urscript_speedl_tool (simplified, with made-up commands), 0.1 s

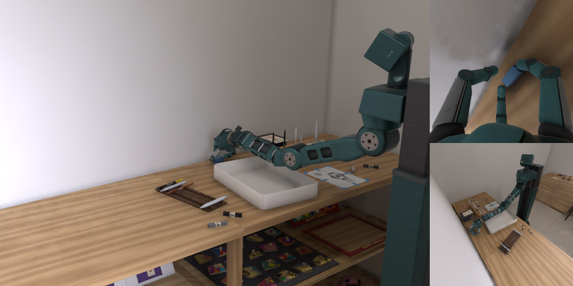R 11 707 2113, -38 70 61, 37 72 -59, 48, tips 0 -16 152, 35 20 153, -35 20 153. Base. Camera 747, 0 30 95, 100 0 0

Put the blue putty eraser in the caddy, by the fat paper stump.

speedl(in_tool([0.000, 0.024, 0.022, 0.00, 0.00, 0.00]), a=5)
rq_move(172)
set_thumb([0.000, 0.000, 0.000])
set_index([0.000, 0.000, 0.000])
set_middle([0.000, 0.000, 0.000])
set_base([0.000, 0.000, 0.00])
